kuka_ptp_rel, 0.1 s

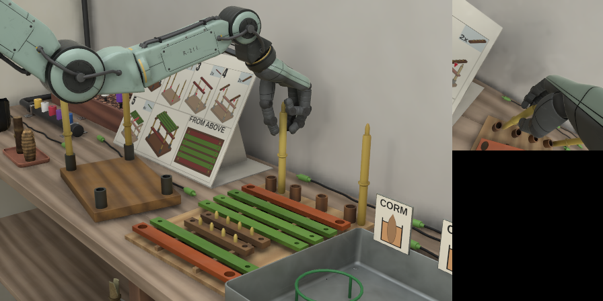R joints 8 42 63 1 -68 -2, 838 -81 169, 0 0 -100, 99 -11 0, 21, tips 19 36 148, 31 77 150, 8 76 150, -13 48 80. Torso joints 756. Base. Camera -71 -1101 585, 56 76 -33, 80 -60 -1

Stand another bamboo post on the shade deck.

PTP_REL {A1 -0.05, A2 -0.11, A3 -2.03, A4 -0.02, A5 2.14, A6 0.02}
GRIP(15.9)
SET_thumb({thumb_x 0.0, thumb_y -6.3, thumb_z -1.0})
SET_index({index_x -1.0, index_y 7.6, index_z 0.1})
SET_middle({middle_x 0.0, middle_y 6.6, middle_z 0.1})
